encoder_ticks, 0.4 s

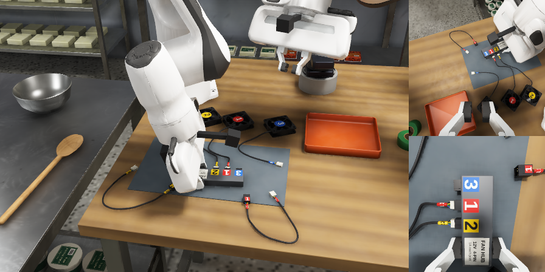R joints -42 28 40 159 -8 0 -87, 417 -276 18, 0 31 -95, 100 0 0, 37. L joints -21 74 95 142 -108 85 100, 295 -99 201, 48 -23 -85, -43 -90 1, 14. Camera 1152 -169 614, -82 -11 -56, -10 99 -4
1575,2372,2504,3861,1956,2046,1062,37,1811,2892,3129,3665,814,3012,3185,14

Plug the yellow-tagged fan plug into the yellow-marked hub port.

1583,2374,2501,3857,1957,2046,1065,49,1813,2891,3129,3663,815,3014,3186,14
